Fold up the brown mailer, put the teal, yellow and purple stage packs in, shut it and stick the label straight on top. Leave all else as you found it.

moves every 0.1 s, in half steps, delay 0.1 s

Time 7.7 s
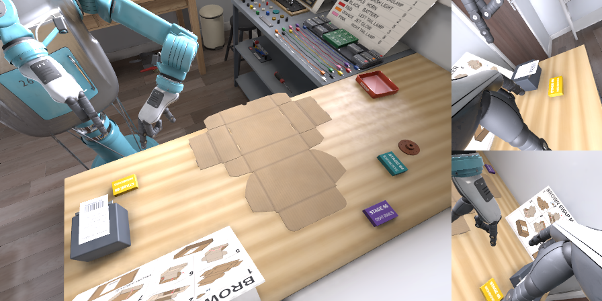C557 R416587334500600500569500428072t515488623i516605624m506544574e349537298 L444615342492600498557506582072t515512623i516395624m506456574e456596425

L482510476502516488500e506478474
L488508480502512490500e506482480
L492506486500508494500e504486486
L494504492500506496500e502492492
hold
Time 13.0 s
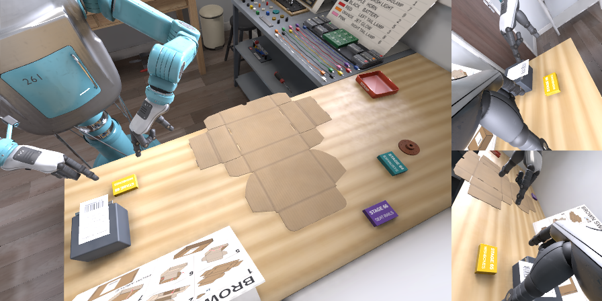C557 R394621313514599498598486485072t515488623i516605624m506544574e298583285 L444618338500600500567500574072t515512623i516395624m506456574e461592421

B503537488
B504543486
B504549485
B504553483
B505557481
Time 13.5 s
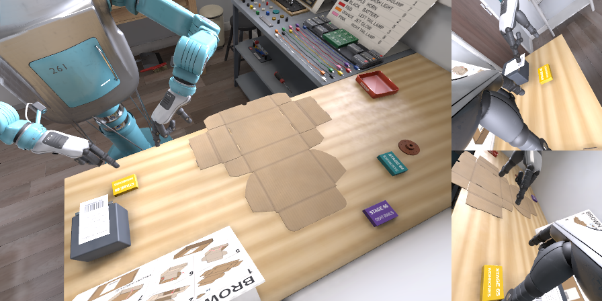C557 R406621323514599497597486480072t515488623i516605624m506544574e309583301 L457618346500600500570500571072t515512623i516395624m506456574e478592429

B506561480
B506564480
B506567479
B506569478
B506570477
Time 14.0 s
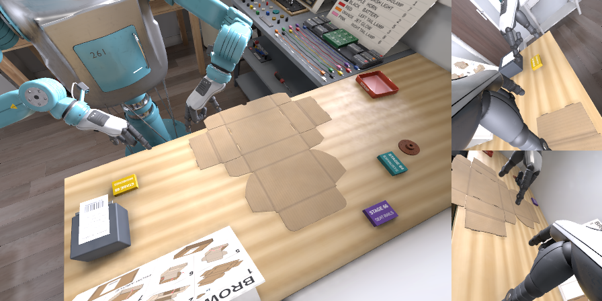C557 R427621339513599496595486473072t515488623i516605624m506544574e328583324 L479618358500600500576500566072t515512623i516395624m506456574e506592438

B506570477
B506570477
B507570478
B507569478
B506567479
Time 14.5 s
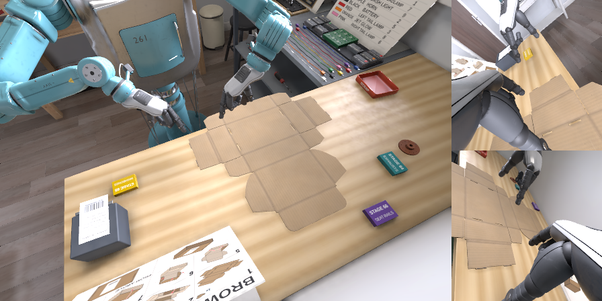C557 R451621355513599495592486464072t515488623i516605624m506544574e351583348 L505618369500600500581500559072t515512623i516395624m506456574e539592446

B505564479
B505560480
B505556482
B505552484
B504547485
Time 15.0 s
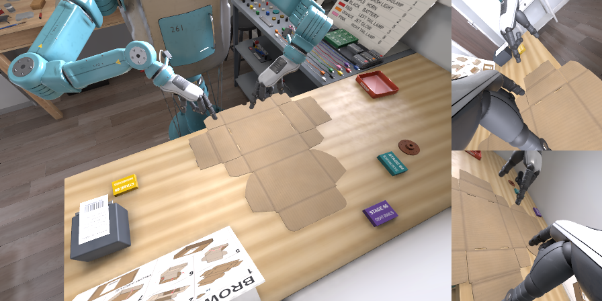C557 R474621367513599494589486457072t515488623i516605624m506544574e374583368 L529618377500600500585500552072t515512623i516395624m506456574e569592451

B503542486
B503536488
B503530490
B502523493
B501517495
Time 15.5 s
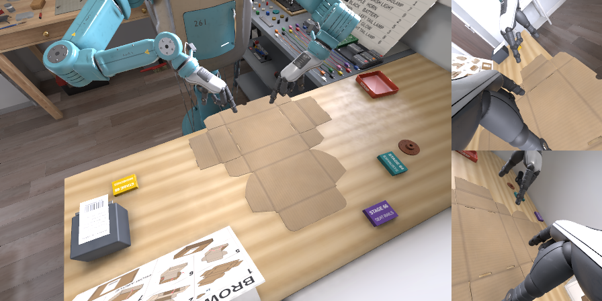C557 R489621373512599493587486453072t515488623i516605624m506544574e389583380 L544618381500600500588500548072t515512623i516395624m506456574e588592453

B500510497
hold
hold
hold
hold
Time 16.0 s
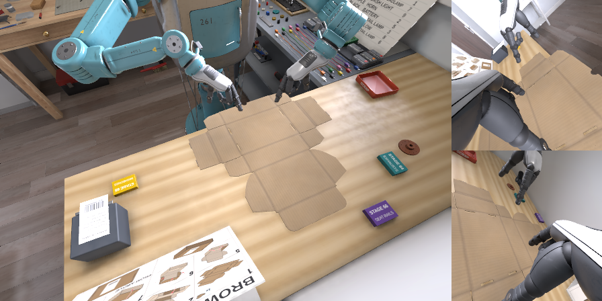C557 R492621375512599493587486452072t515488623i516605624m506544574e392583382 L548618382500600500588500547072t515512623i516395624m506456574e592592454

hold
hold
R500502502i500497501 L498502498i500503501
R506512514498498496500t500506501i500489501 L494516494t500494501i500511501
R510524528496498490500t500511502i500484500 L490532490t500489501i500516500
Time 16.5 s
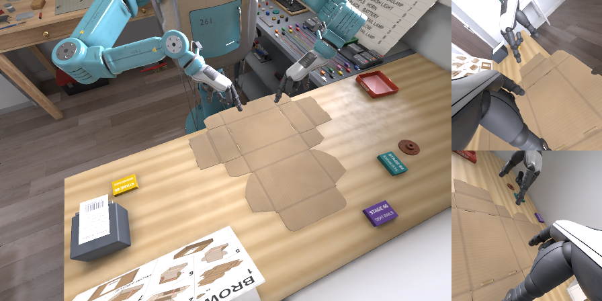C557 R492621375512599493587486452071t515488623i516604624m506544574e392583382 L547618381500600500588500547071t515512623i516396624m506456574e592592454

R512530534494498488500t500512501i500486496 L486540486t500488501
R512530534494498488500t500511499i500488488 L486540484t500489499
R512530534494496488500t500510494i501488484 L486538486t500495500
R512530534494496488500t500511487i501489487 L486538488t500496500
R512528534494498488500t501512484i501490493 L486540486t497498499
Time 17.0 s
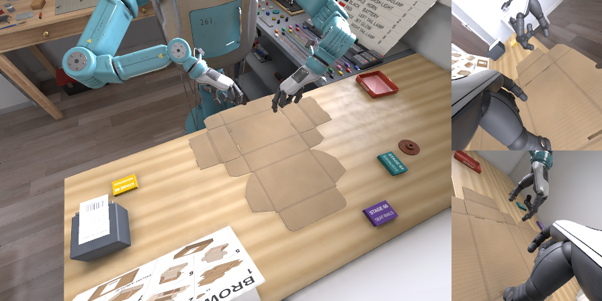C557 R496629384523597489586474455041t515506622i516579612m506544574e392591386 L544628378500600500588500547048t515497624i516411624m506456574e588596452

R512528534494498488500t501510487i501492498 L486540486
R512530534494498488500t501512493i500495500 L486540488t499500499
R512530536494498488500t499502499i500498499 L484538490t501501500
R510530534494498488500t500509498i501491497m500500498 L484538490t502501500
R512530534494498488500t500502499i500499500m500499500 L484540492
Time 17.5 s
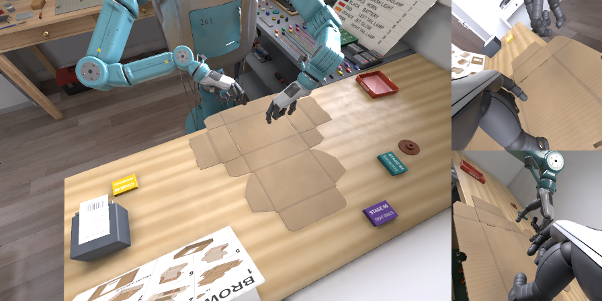C557 R500636393534593484583463459022t516520607i517570607m506544574e391602393 L540639375500600500588500547047t514496623i516411624m506456574e584600450

R514532532494496490500t501503499m500500501 L484540492t501500500
R514532532496498492500i499503501m500500501e506530524 L484538494
R514532530496498494500t501501500i500502500 L490532496
R516532530496498494500t500501500i500501500 L496528498
R520532528 L500520500
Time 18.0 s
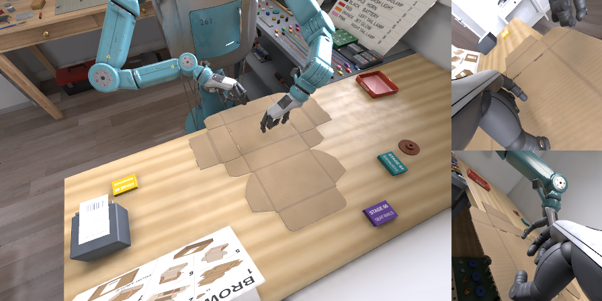C557 R504645401541589481581454463017t517524606i517569607m506543574e392611401 L537649373500600500588500547047t515496623i516411624m506456574e580604449

R520532526 L500516500
R520532524 L500514500
R518532524 L500512500
R512520514
Lt499499500
